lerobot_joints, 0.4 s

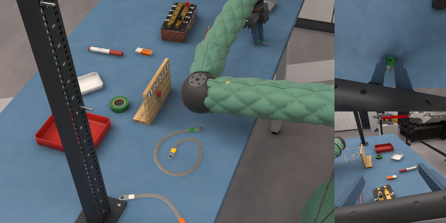R joints 41 60 -14 102 -59 63 -52, 783 -417 254, 41 88 -24, 91 -37 18, 110. L joints 83 -3 -85 103 94 -99 -97, 483 -306 17, -16 7 -98, -41 -91 0, 19. Torso joints 464. Camera 411 1247 1152, 20 -70 -69, -98 -20 -8
{"right_j1.pos": 41.1, "right_j2.pos": 60.4, "right_j3.pos": -13.8, "right_j4.pos": 101.6, "right_j5.pos": -58.9, "right_j6.pos": 63.4, "right_j7.pos": -52.3, "right_grip.pos": 100, "left_j1.pos": 82.7, "left_j2.pos": -3.5, "left_j3.pos": -84.5, "left_j4.pos": 102.6, "left_j5.pos": 93.8, "left_j6.pos": -98.7, "left_j7.pos": -97.3, "left_grip.pos": 17, "t1.pos": 463.8}

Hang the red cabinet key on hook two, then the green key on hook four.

{"right_j1.pos": 41.2, "right_j2.pos": 60.4, "right_j3.pos": -13.8, "right_j4.pos": 101.6, "right_j5.pos": -59.0, "right_j6.pos": 63.4, "right_j7.pos": -52.3, "right_grip.pos": 100, "left_j1.pos": 86.4, "left_j2.pos": 1.5, "left_j3.pos": -81.5, "left_j4.pos": 108.5, "left_j5.pos": 91.6, "left_j6.pos": -99.4, "left_j7.pos": -95.6, "left_grip.pos": 8, "t1.pos": 463.8}
